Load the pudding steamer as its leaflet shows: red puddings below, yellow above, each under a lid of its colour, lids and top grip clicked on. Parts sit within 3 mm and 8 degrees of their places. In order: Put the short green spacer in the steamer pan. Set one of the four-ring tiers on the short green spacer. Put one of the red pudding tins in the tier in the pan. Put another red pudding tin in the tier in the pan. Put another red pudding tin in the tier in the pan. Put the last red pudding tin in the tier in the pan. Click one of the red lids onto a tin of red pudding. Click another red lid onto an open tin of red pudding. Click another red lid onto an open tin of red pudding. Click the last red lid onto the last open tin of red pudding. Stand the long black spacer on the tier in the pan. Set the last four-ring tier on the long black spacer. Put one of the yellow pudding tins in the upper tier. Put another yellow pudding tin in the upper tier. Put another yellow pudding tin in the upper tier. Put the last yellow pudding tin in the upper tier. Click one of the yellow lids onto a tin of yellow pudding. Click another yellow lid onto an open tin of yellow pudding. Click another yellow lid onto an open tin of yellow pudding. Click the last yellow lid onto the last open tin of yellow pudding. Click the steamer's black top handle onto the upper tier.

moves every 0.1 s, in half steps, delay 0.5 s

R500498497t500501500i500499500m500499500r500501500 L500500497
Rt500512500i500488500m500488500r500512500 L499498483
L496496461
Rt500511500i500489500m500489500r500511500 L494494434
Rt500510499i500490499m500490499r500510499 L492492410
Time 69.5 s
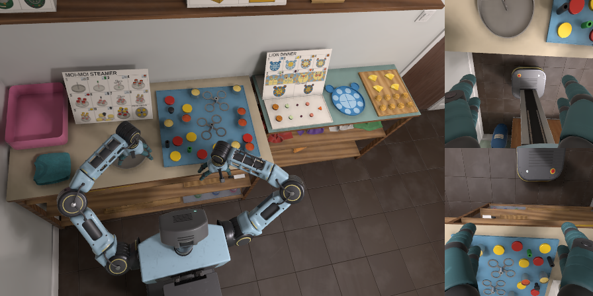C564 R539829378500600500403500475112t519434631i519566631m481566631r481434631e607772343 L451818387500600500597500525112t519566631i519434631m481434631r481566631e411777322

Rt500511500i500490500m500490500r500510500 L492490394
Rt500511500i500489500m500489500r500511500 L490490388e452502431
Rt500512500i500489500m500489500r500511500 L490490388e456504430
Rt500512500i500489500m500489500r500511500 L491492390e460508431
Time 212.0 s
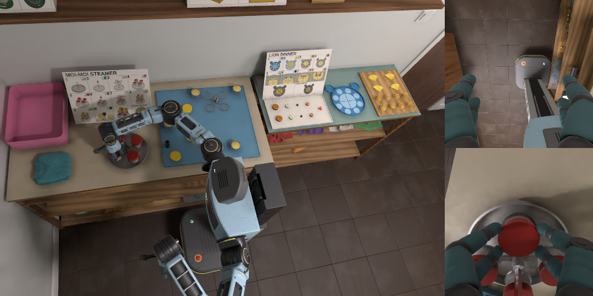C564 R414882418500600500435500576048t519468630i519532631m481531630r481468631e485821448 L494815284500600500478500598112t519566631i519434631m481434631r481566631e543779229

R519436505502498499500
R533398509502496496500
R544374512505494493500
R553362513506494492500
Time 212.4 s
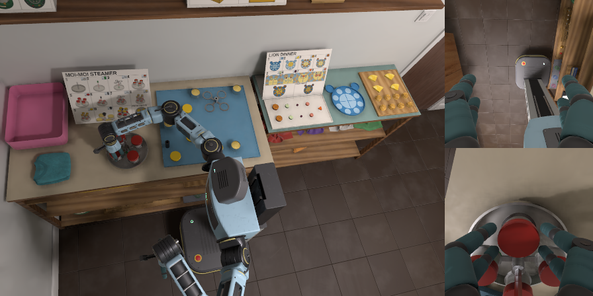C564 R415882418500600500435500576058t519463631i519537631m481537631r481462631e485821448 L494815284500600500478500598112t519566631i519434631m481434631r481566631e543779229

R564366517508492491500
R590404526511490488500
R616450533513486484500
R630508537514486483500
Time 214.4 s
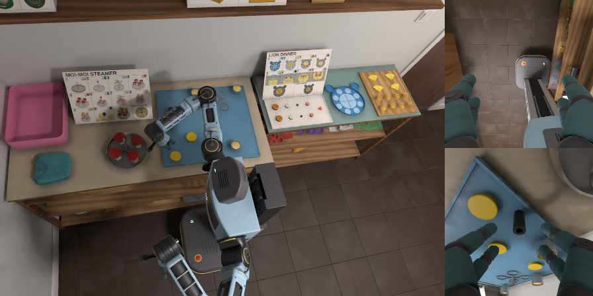C564 R477877436519594527417500556058t519463631i519537631m481537631r481462631e526815468 L494815284500600500478500598112t519566631i519434631m481434631r481566631e543779229

R503540500t500504499i500495499m500494499r500505499
R503528500501500502500t500511498i500483497m500483497r500516497
Rt500504499i500495499m500494499r500505499
R502506499t500498501i500502501m500502501r500499501
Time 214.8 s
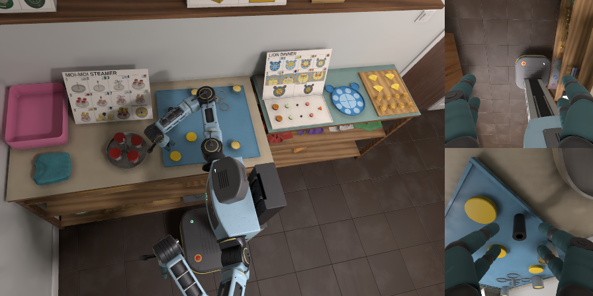C564 R476883436519594527417501556049t519468631i519533631m481533631r481466631e525815468 L494815284500600500478500598112t519566631i519434631m481434631r481566631e543779229

hold
Rm500506501r500495501
hold
Rm500492500r500509500
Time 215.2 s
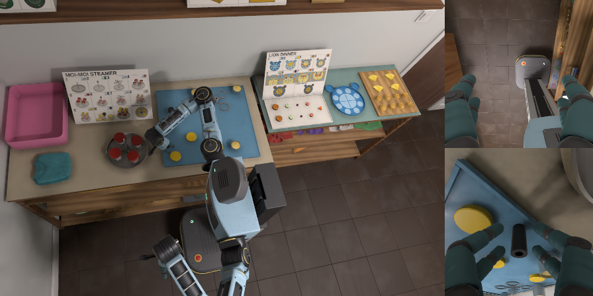C564 R477889437519594528418500557030t519476630i519522630m481522630r481477629e523815467 L494815284500600500478500598112t519566631i519434631m481434631r481566631e543779229

Rm500486499r500513499
Rm500482495r500518495
Rm500482494r500518494
Rm500482493r500517493
Rm500483493r500517493
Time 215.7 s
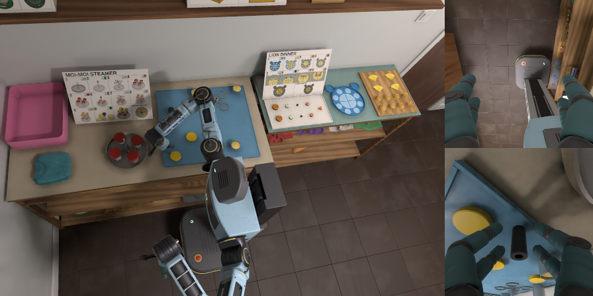C564 R476889437519594528417500556042t519471631i519529631m481529631r481471631e523815467 L494815284500600500478500598112t519566631i519434631m481434631r481566631e543779229

Rm500483493
hold
Rr500517493
hold
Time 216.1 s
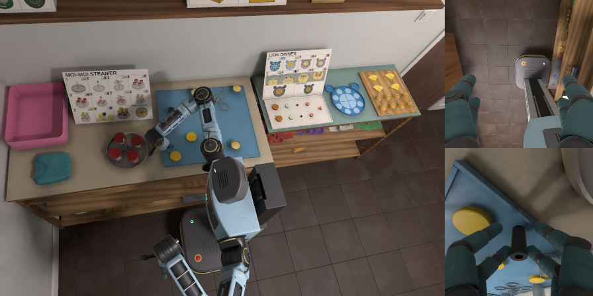C564 R476889436519594528417500556042t519471631i519529631m481518630r481482630e523815467 L494815284500600500478500598112t519566631i519434631m481434631r481566631e543779229

hold
R492472496500496500500
R482442494500492500500
R465414490500486500500
R454402486500480500500
R446396483500478500500
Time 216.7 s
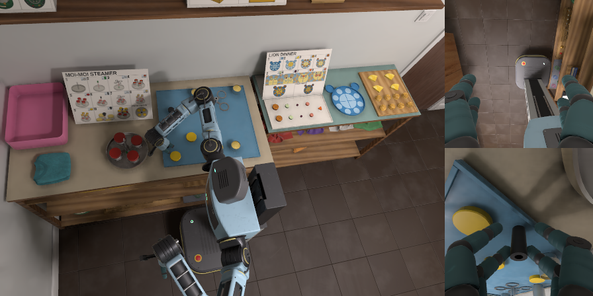C564 R476889437519594528417500556042t519471631i519529631m481517630r481482630e523815467 L494815284500600500478500598112t519566631i519434631m481434631r481566631e543779229

R445398484502476499500
R454416486502480499500
R465440490502486499500
R478458492500490500500
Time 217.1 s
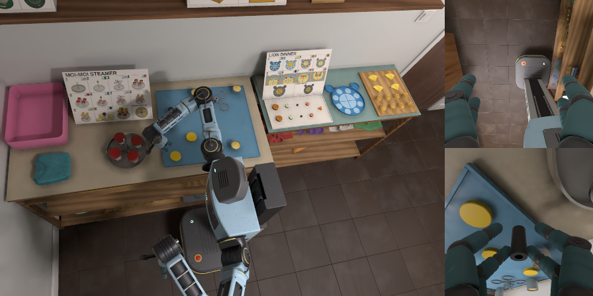C564 R471877435517594529414500550042t519470631i519529631m481517630r481482630e521815467 L494815284500600500478500598112t519566631i519434631m481434631r481566631e543779229

R481464493501492502500
R482466494501490502500
R479466491500490500500e475494489
R468458490500486500500e471474488 Le500496500
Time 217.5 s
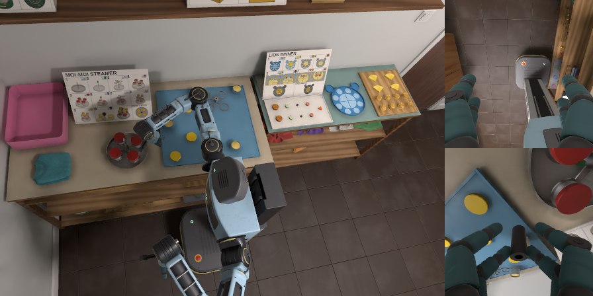C564 R463863433514594530408501540042t519470631i519529631m481517630r481482630e514815465 L494815284500600500478500598112t519566631i519434631m481434631r481566631e543779229

R456444488500482500500e462460480
R440434485501476502500e457446476
R422434482503468503500e446440467
R411452478501462502500e442442460
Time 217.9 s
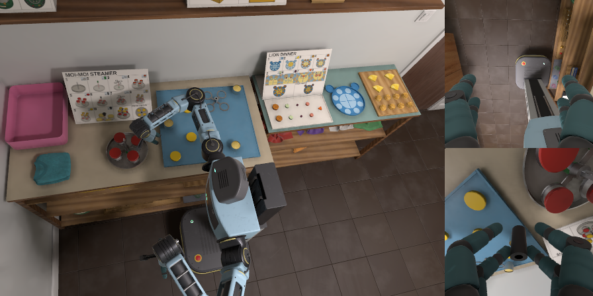C564 R459857432512594531406500534042t519470631i519529631m481517630r481482630e510815464 L494815284500600500478500598112t519566631i519434631m481434631r481566631e543779229

R404480473501458502500e440460457
R404498473501458502500e444468455
R413510474500462503500
R431512480500470503500
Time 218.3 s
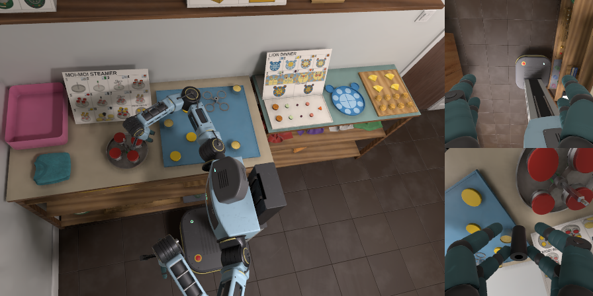C564 R449848429508594532402501522042t519470631i519529631m481517630r481482630e503807460 L494815284500600500478500598112t519566631i519434631m481434631r481566631e543779229

R457508486500480503500
hold
hold
hold
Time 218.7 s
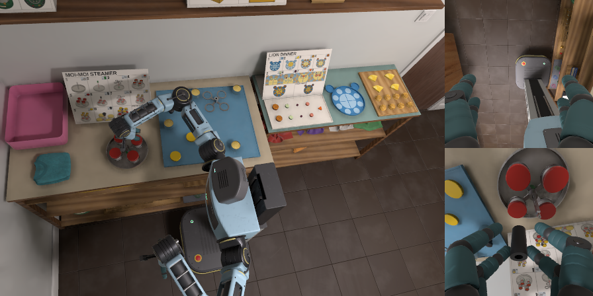C564 R433846425501594534400501499042t519470631i519529631m481517630r481482630e493801453 L494815284500600500478500598112t519566631i519434631m481434631r481566631e544779229

hold
hold
R503516500
R503532500
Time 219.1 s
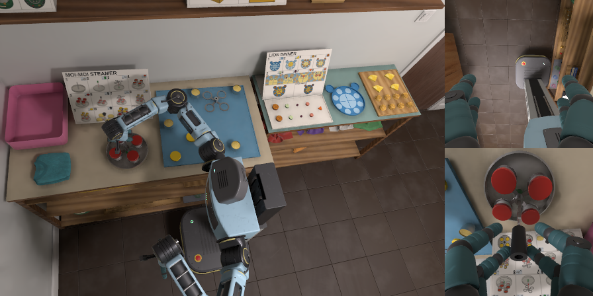C564 R427847423497594534401501490042t519470631i519529631m481517630r481482630e490800450 L494815284500600500478500598112t519566631i519434631m481434631r481566631e544779229

R503542500
R503540500
R503544500
R503552500
R503570500
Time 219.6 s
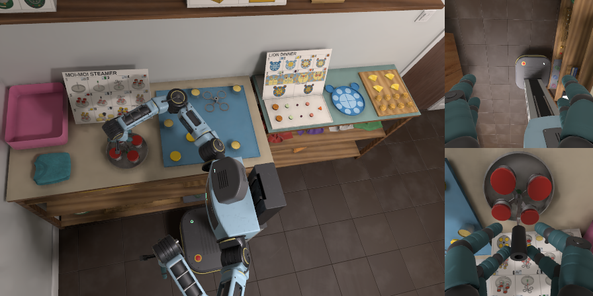C564 R427848423497594534401500490042t519470631i519529631m481517630r481482630e490801450 L494815284500600500478500598112t519566631i519434631m481434631r481566631e544779229

R503584500
R503580500e492516496
R504562499498500501500e496510498
R503542497
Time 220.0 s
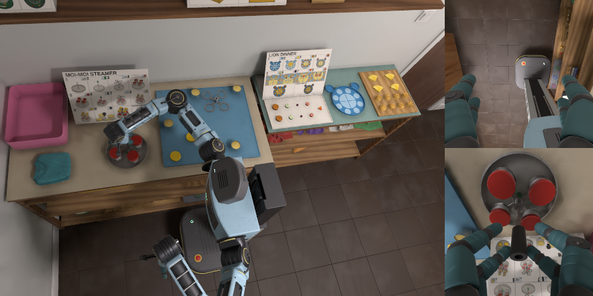C564 R427856424497594534401500490042t519470631i519529631m481517630r481482630e490803451 L494815284500600500478500598112t519566631i519434631m481434631r481566631e544779229

R503526497
R503514500
hold
hold
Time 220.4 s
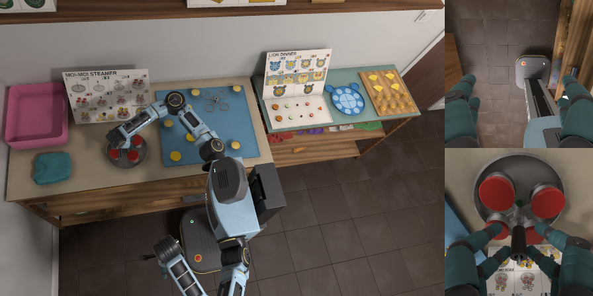C564 R427870424497594534401501490042t519470631i519529631m481517630r481482630e489806451 L494815284500600500478500598112t519566631i519434631m481434631r481566631e544779229

hold
R502498499m500487495r500513495
Rm500496499r500504499
Rt500499500i500501500m500501500r500499500
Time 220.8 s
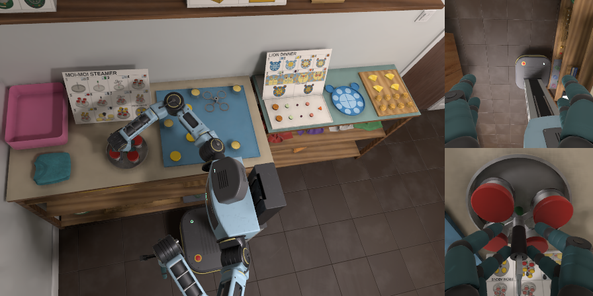C564 R427875424497594533401500490042t519470631i519529631m481517630r481482630e489807451 L494815284500600500478500598112t519566631i519434631m481434631r481566631e544779229

Rt500496500i500504500m500503500r500497500
Rt500494500i500506500m500505500r500495500
Rt500496500i500505500m500515501r500486501
Ri500503500
Ri500501500
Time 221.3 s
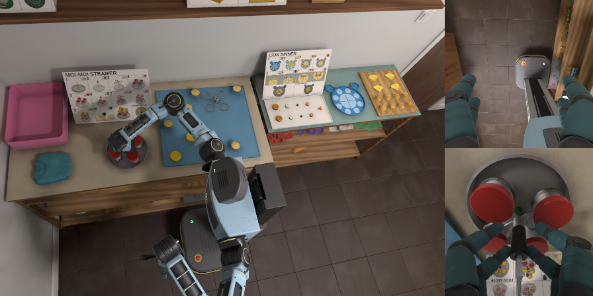C564 R427875423497594533401500490042t519470631i519529631m481518630r481481630e489807451 L494815284500600500478500598112t519566631i519434631m481434631r481566631e544779229

R503494500
R505468503497502500500
R511434507492504499500
R516394513486508499500
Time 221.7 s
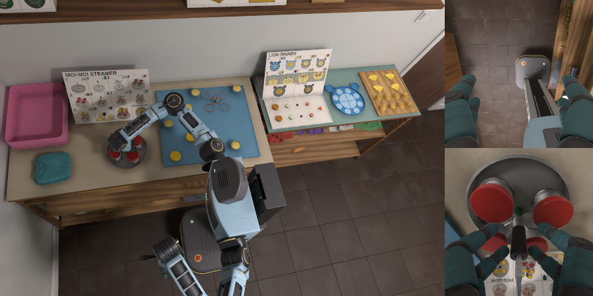C564 R427875423497594533401500490052t519466631i519534631m481526631r481473630e489807451 L494815284500600500478500598112t519566631i519434631m481434631r481566631e544779229

R524370519480512498500
R542368538477524498500
R565388558479536500500
R588436580482550500500
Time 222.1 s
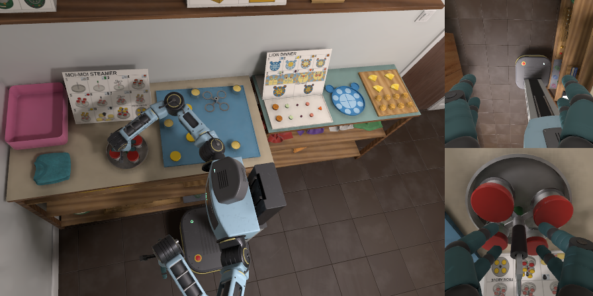C564 R427872424497595532400500491052t519466631i519534631m481534631r481466631e490807452 L494815284500600500478500598112t519566631i519434631m481434631r481566631e544779229

R604484593487558500500
R615518599492564499500
R618532599496566498500
R618536599499566498500
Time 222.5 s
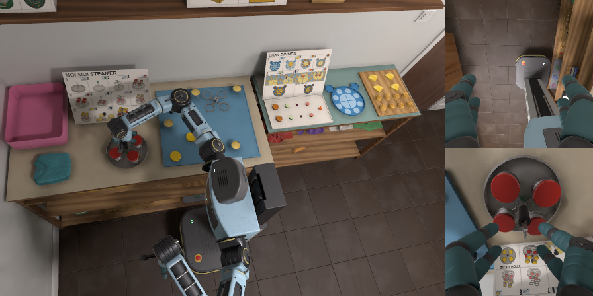C564 R432851428499598521400499500052t519466631i519534631m481534631r481466631e499806458 L494815284500600500478500598112t519566631i519434631m481434631r481566631e544779229

R618536599500566497500e624550513
R619536601502568496500e623530503
R619536601503568495500e625500497
R619534601505566493500e624476489
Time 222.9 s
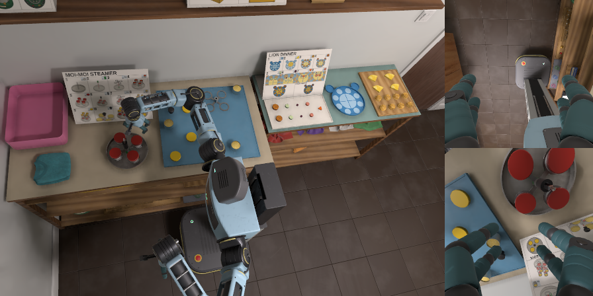C564 R449848444503599512406499533052t519466631i519534631m481534631r481466631e518817466 L494815285500600500478500598112t519566631i519434631m481434631r481566631e544779229

R618534602506566492500e612452484
R618532602506566492500e603430476 Le498500501
R618532602506566492500e586414472
R618532602505566490500e568426472
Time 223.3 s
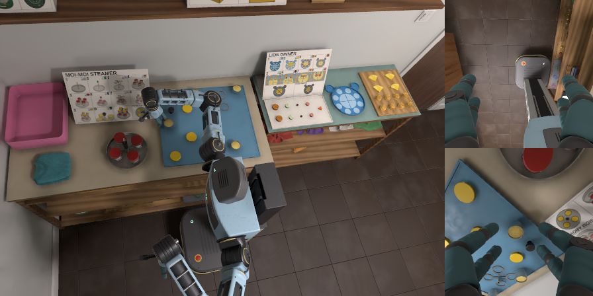C564 R469854461508599509426500567052t519466631i519534631m481534631r481466631e539824468 L494815284500600500478500598112t519566631i519434631m481434631r481566631e543779229

R618530602505564490500e553450473
R616532601504564492500e540482479
R616532601504564492500
R616534601501566492500
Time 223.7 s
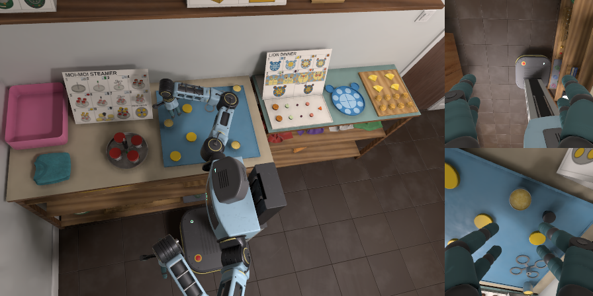C564 R489861478515599506457501590052t519466631i519534631m481534631r481466631e558814464 L494815284500600500478500598112t519566631i519434631m481434631r481566631e543779229

R616536601501566492500
R618536599499564493500
R614536598500562494500
R601530585500554494500
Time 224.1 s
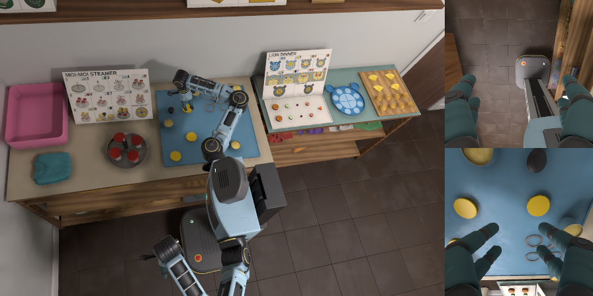C564 R509867496521598500495501600052t519466631i519534631m481534631r481466631e565808461 L494815284500600500478500598112t519566631i519434631m481434631r481566631e543779229

R581524568502544496500
R550514541502528496500
hold
hold
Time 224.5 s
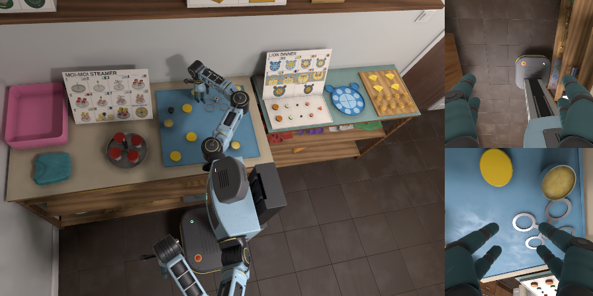C564 R529873514524597490534502594052t519466631i519534631m481534631r481466631e563810462 L494815285500600500478500598112t519566631i519434631m481434631r481566631e543779229

hold
hold
hold
hold
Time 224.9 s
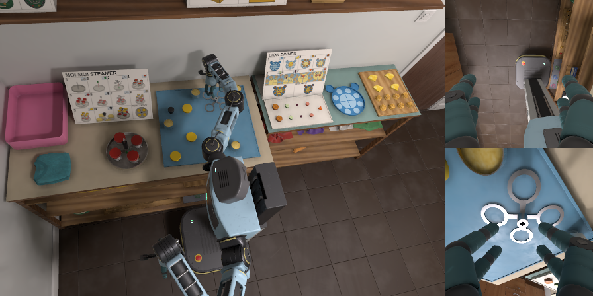C564 R542877525522596484556501583052t519466631i519534631m481534631r481466631e558813464 L494815285500600500478500598112t519566631i519434631m481434631r481566631e543779229

R499500498
R499502498
hold
hold
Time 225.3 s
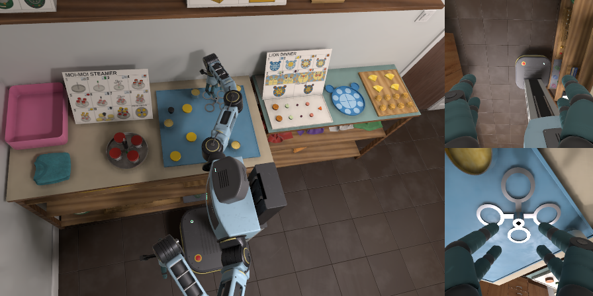C564 R542877525523596484556500583052t519466631i519534631m481534631r481466631e558813464 L494815285500600500478500598112t519566631i519434631m481434631r481566631e543779229

hold
R499524498t500505500i500495500m500496500r500504500
R497550500t500509499i500487498m500487498r500513498
R497566500t500504500i500496500m500496500r500504500
R498564501t500511497i500484496m500484496r500516496
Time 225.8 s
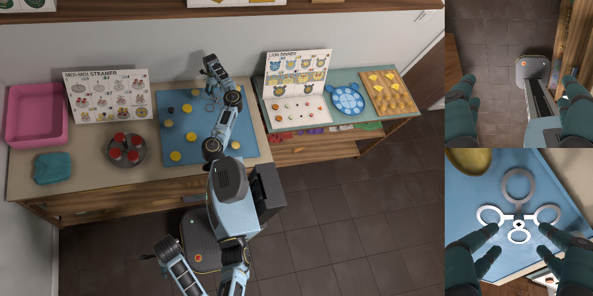C564 R541877525523596484556500583052t519466631i519534631m481534631r481466631e558813464 L494815285500600500478500598112t519566631i519434631m481434631r481566631e543779229

R502554499t500498501i500503501m500503501r500497501
R502540499t500498501
R500528497t500495501i500508501
R502518499t500498500
R502510499
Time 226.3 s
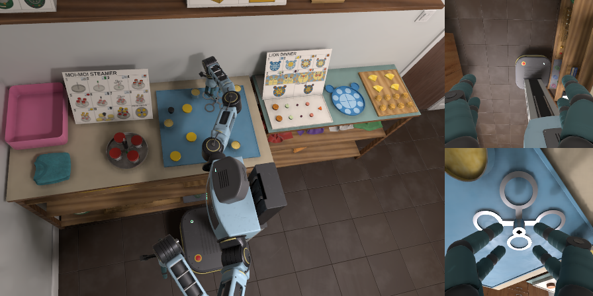C564 R541886526523596484556500583039t519472631i519527631m481527631r481474630e555818465 L494815285500600500478500598112t519566631i519434631m481434631r481566631e543779229

R502504499
hold
hold
hold
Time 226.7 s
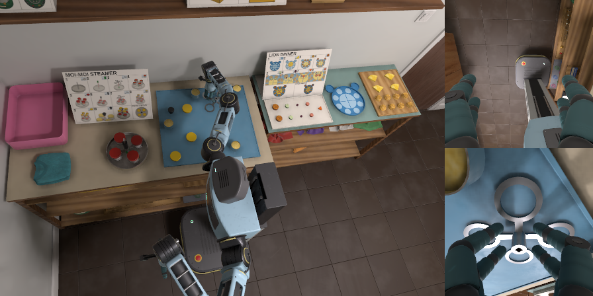C564 R541893526523596484556500583041t519471631i519529631m481528631r481472631e554821465 L494815284500600500478500598112t519566631i519434631m481434631r481566631e543779229

hold
hold
hold
hold
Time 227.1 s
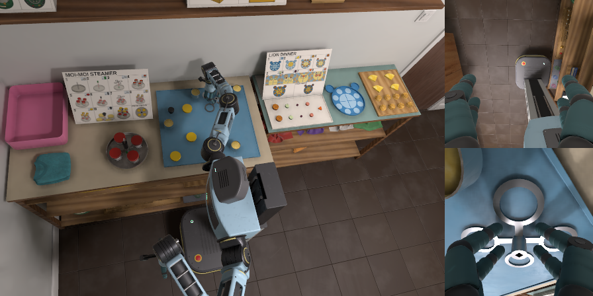C564 R541894526523596484556500583043t519471631i519530631m481529631r481471631e554821465 L494815285500600500478500598112t519566631i519434631m481434631r481566631e543779229

Rm500489501r500511501
Rm500482495r500518495
Rm500482495r500518495
R502498499m500482494r500518494
Rm500483493r500517493
Rm500483493
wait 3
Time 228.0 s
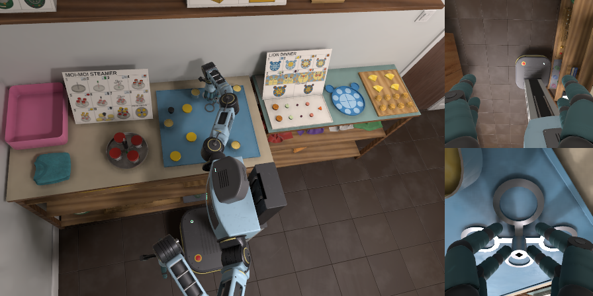C564 R541894526523596484556500583043t519471631i519530631m481518630r481482629e554821465 L494815285500600500478500598112t519566631i519434631m481434631r481566631e543779229

R499464496
R495428494
R488392486
R478382477500502500500
R451402457500504500500
R423436437500506500500
